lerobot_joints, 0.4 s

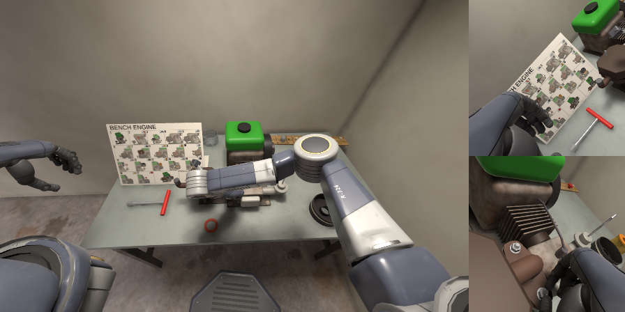R joints -13 82 -106 80 63 -103 150, 424 51 108, 5 4 -100, 60 -80 -1, 1, tips 17 34 106, 18 58 108, 6 43 69, -10 41 61, -22 40 56. L joints 97 68 -32 110 90 -113 -7, 296 437 362, 0 -1 -100, -99 17 0, 35, tips 15 -22 124, 21 -72 126, 4 -72 125, -13 -73 121, -28 -74 110. Torso joints 555. Base. Head 5 47. Camera 111 9 676, 68 5 -73, 8 -100 0
{"right_j1.pos": -12.6, "right_j2.pos": 82.0, "right_j3.pos": -105.6, "right_j4.pos": 79.9, "right_j5.pos": 62.5, "right_j6.pos": -103.0, "right_j7.pos": 149.7, "right_grip.pos": 1, "right_thumb_x.pos": 17.1, "right_thumb_y.pos": 34.4, "right_thumb_z.pos": 105.9, "right_index_x.pos": 18.3, "right_index_y.pos": 57.9, "right_index_z.pos": 108.1, "right_middle_x.pos": 6.5, "right_middle_y.pos": 43.2, "right_middle_z.pos": 69.2, "right_ring_x.pos": -10.3, "right_ring_y.pos": 40.7, "right_ring_z.pos": 61.5, "right_little_x.pos": -21.7, "right_little_y.pos": 40.3, "right_little_z.pos": 55.6, "left_j1.pos": 97.0, "left_j2.pos": 68.4, "left_j3.pos": -32.4, "left_j4.pos": 110.0, "left_j5.pos": 90.4, "left_j6.pos": -113.3, "left_j7.pos": -7.3, "left_grip.pos": 37, "left_thumb_x.pos": 14.7, "left_thumb_y.pos": -21.8, "left_thumb_z.pos": 124.1, "left_index_x.pos": 21.1, "left_index_y.pos": -72.2, "left_index_z.pos": 125.6, "left_middle_x.pos": 4.3, "left_middle_y.pos": -71.9, "left_middle_z.pos": 125.2, "left_ring_x.pos": -12.7, "left_ring_y.pos": -72.9, "left_ring_z.pos": 121.4, "left_little_x.pos": -27.9, "left_little_y.pos": -74.4, "left_little_z.pos": 109.7, "t1.pos": 555.3, "forward.pos": 0.0, "left.pos": 0.0, "turn_left.pos": 0.0, "pan.pos": 4.6, "tilt.pos": 47.0}

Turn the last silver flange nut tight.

{"right_j1.pos": -12.8, "right_j2.pos": 81.8, "right_j3.pos": -105.6, "right_j4.pos": 79.6, "right_j5.pos": 62.6, "right_j6.pos": -103.1, "right_j7.pos": 150.0, "right_grip.pos": 8, "right_thumb_x.pos": 17.5, "right_thumb_y.pos": 29.9, "right_thumb_z.pos": 107.3, "right_index_x.pos": 18.3, "right_index_y.pos": 62.0, "right_index_z.pos": 108.1, "right_middle_x.pos": 6.4, "right_middle_y.pos": 43.3, "right_middle_z.pos": 69.5, "right_ring_x.pos": -10.5, "right_ring_y.pos": 40.8, "right_ring_z.pos": 61.2, "right_little_x.pos": -21.3, "right_little_y.pos": 40.3, "right_little_z.pos": 55.6, "left_j1.pos": 97.1, "left_j2.pos": 68.4, "left_j3.pos": -32.3, "left_j4.pos": 110.1, "left_j5.pos": 90.5, "left_j6.pos": -113.3, "left_j7.pos": -7.3, "left_grip.pos": 37, "left_thumb_x.pos": 15.0, "left_thumb_y.pos": -21.4, "left_thumb_z.pos": 124.9, "left_index_x.pos": 21.0, "left_index_y.pos": -72.1, "left_index_z.pos": 125.7, "left_middle_x.pos": 4.3, "left_middle_y.pos": -71.5, "left_middle_z.pos": 125.4, "left_ring_x.pos": -12.7, "left_ring_y.pos": -73.0, "left_ring_z.pos": 121.3, "left_little_x.pos": -28.5, "left_little_y.pos": -73.7, "left_little_z.pos": 109.5, "t1.pos": 555.2, "forward.pos": 0.1, "left.pos": -0.1, "turn_left.pos": 0.0, "pan.pos": 4.6, "tilt.pos": 47.0}
